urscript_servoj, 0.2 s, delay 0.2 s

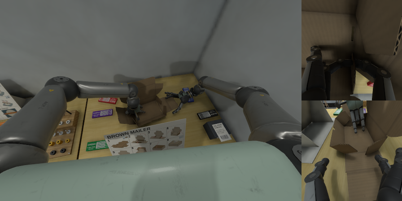R joints 60 41 -92 55 -58 54 89, 513 -203 850, -17 84 -51, 98 22 4, 119, tips 0 -70 145, 23 102 129, 0 67 147, -23 100 131. L joints 75 16 -112 89 -68 -26 90, 495 96 805, 17 13 -98, -27 96 8, 0, tips 0 11 129, 23 -85 142, 0 -4 130, -23 -77 145. Torso joints 824. Base. Head -6 57. Camera 124 -8 1538, 54 -5 -84, -10 -100 0
servoj([1.0406, 0.7204, -1.6059, 0.9529, -1.0045, 0.9380, 1.5505]) # right
rq_move(14) # right
set_thumb([0.000, -0.070, 0.145]) # right
set_index([0.023, 0.102, 0.129]) # right
set_middle([0.000, 0.067, 0.147]) # right
set_ring([-0.023, 0.100, 0.131]) # right
servoj([1.3013, 0.2817, -1.9510, 1.5530, -1.1919, -0.4604, 1.5623]) # left
rq_move(255) # left
set_thumb([0.000, 0.011, 0.129]) # left
set_index([0.023, -0.085, 0.142]) # left
set_middle([0.000, -0.004, 0.130]) # left
set_ring([-0.023, -0.077, 0.145]) # left
set_torso([0.824])
set_base([0.000, 0.000, 0.0000])
set_head([-0.0968, 0.9931])

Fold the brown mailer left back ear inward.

servoj([0.8513, 0.7037, -1.4375, 0.8811, -0.9093, 1.0196, 1.6255]) # right
rq_move(36) # right
set_thumb([0.000, -0.067, 0.145]) # right
set_index([0.023, 0.103, 0.129]) # right
set_middle([0.000, 0.065, 0.147]) # right
set_ring([-0.023, 0.103, 0.129]) # right
servoj([1.2943, 0.2598, -1.9583, 1.5218, -1.2018, -0.4492, 1.5531]) # left
set_thumb([0.000, -0.003, 0.120]) # left
set_index([0.023, -0.089, 0.140]) # left
set_middle([0.000, 0.021, 0.109]) # left
set_base([0.000, 0.000, 0.0001])
